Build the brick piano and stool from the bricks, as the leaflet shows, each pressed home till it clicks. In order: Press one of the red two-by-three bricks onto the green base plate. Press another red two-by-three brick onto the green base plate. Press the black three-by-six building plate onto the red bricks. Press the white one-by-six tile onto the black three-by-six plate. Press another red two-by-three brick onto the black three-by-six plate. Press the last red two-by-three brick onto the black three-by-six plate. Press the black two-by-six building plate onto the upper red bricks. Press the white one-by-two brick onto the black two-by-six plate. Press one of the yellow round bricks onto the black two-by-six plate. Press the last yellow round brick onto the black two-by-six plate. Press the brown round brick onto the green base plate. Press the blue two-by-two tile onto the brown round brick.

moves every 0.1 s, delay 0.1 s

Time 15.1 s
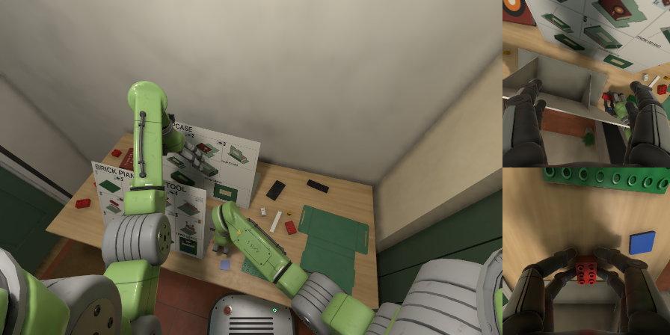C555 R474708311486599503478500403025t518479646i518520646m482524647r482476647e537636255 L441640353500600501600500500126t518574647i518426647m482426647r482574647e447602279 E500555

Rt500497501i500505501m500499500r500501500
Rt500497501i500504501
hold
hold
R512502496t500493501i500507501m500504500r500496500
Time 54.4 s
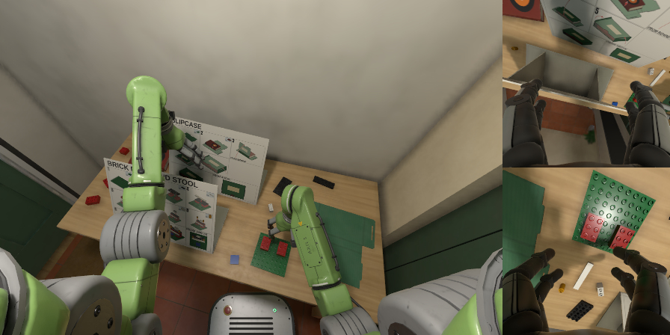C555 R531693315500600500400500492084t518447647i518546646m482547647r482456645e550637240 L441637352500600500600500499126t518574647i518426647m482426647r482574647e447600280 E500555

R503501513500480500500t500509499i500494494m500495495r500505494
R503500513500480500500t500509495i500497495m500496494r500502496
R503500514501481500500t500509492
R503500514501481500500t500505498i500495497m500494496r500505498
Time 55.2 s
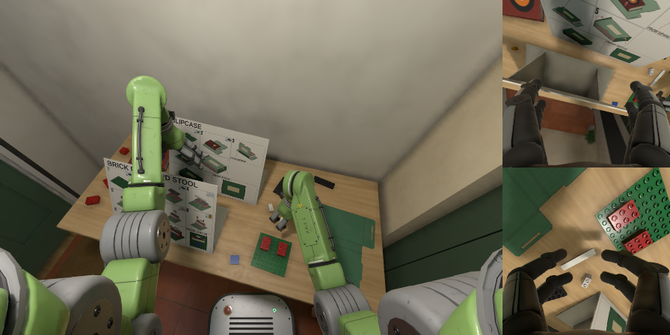C555 R533694327500600499421499439050t518464642i518531636m482531636r482469636e548636251 L441638352500600500600500499126t518574647i518426647m482426647r482574647e447600280 E500555

R503500513500480500500
R502500513500480500500
R502500514501481500500
R503501514501481500500
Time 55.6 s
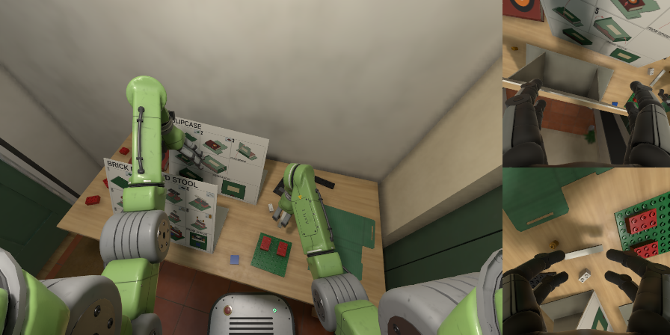C555 R534693333500600499441499419057t518463638i518536637m482536637r482464637e547634257 L441638352500600500600500499126t518574647i518426647m482426647r482574647e447600280 E500555

R503501513500480500500
R503500513500480500500
R503500513501481500500
R503501513501481500500
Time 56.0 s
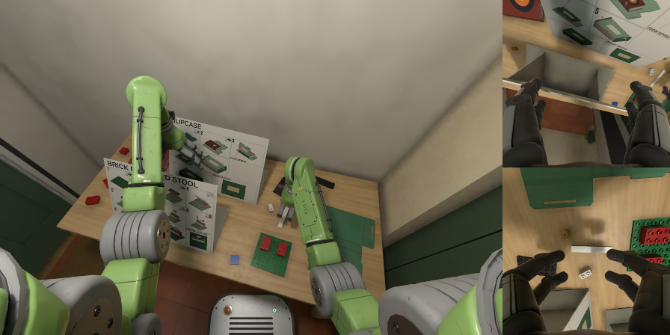C555 R536693339500600499466499406058t518463638i518537637m482536637r482463637e546633262 L441638352500600500600500499126t518574647i518426647m482426647r482574647e447600280 E500555

R502501513500480500500
R502500513500480500500
R503500514501481500500
R503500514501481500500
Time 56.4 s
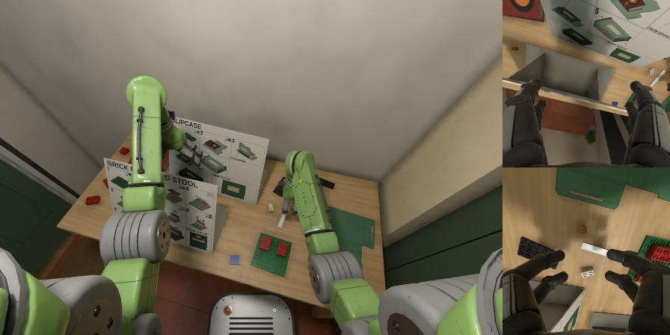C555 R537693345500600499494499400058t518463638i518537637m482536637r482463637e546631268 L441638352500600500600500499126t518574647i518426647m482426647r482574647e447600280 E500555

R503500513501480500500
R503500513500480500500
R503501513500481500500
R502500514501481500500
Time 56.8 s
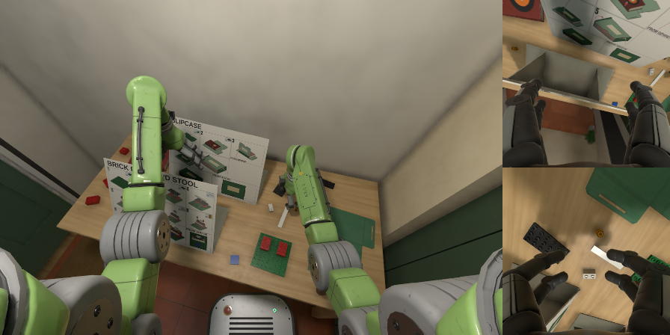C555 R538693351500600499522499402058t518463638i518537637m482536637r482463637e546629274 L441638352500600500600500499126t518574647i518426647m482426647r482574647e447600280 E500555

R502501514501481500500
R503500513501480500500
R503501513500480500500
R502501513500480500500
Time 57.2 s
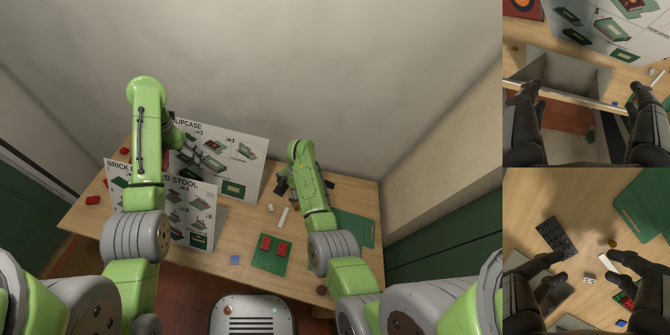C555 R539694356500600500548500412058t518463638i518537637m482536637r482463637e546627279 L441638352500600500600500499126t518574647i518426647m482426647r482574647e447600280 E500555

R502501514501481500500
R503501513501481500500
R503501513501481500500
R503501514500480500500
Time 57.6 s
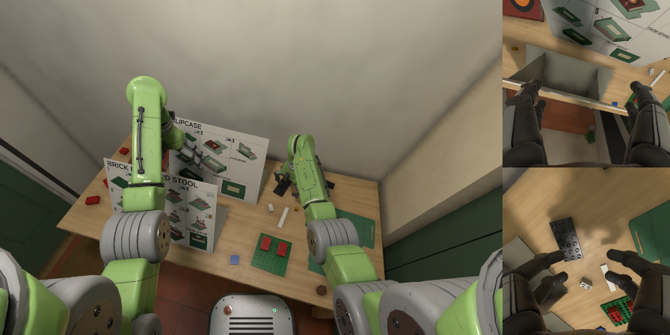C555 R540694362500600500571500429058t518463638i518537637m482536637r482463637e546624285 L441638352500600500600500499126t518574647i518426647m482426647r482574647e447600280 E500555

R503503513500485500500
R503506513501492500500
R502507509
hold
